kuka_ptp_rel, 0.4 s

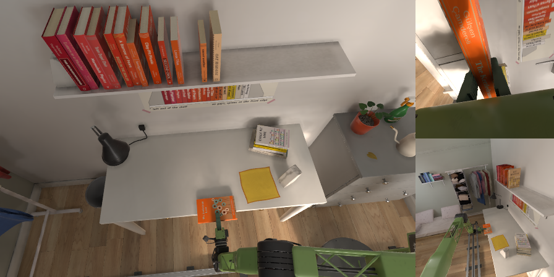R joints -12 87 78 -99 86 -104, 984 -50 775, 37 -93 -2, 1 -2 100, 25. Torso joints 845. Base. Camera 941 227 2093, 15 -48 -87, -96 -27 -2

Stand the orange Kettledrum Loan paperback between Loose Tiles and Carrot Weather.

PTP_REL {A1 0.87, A2 -5.65, A3 3.89, A4 -0.68, A5 -0.30, A6 4.19}
GRIP(15.5)
